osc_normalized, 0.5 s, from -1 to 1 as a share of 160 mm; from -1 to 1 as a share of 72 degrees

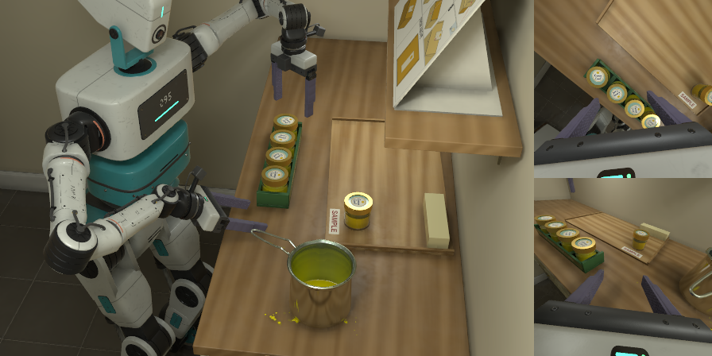R 387 -12 86, 51 70 -50, 81 -59 0, 88. L 321 343 196, 1 0 -100, 95 -33 0, 110. Base. Camera 1087 -1220 1290, -38 69 -61, 88 47 -1

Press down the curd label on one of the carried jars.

done
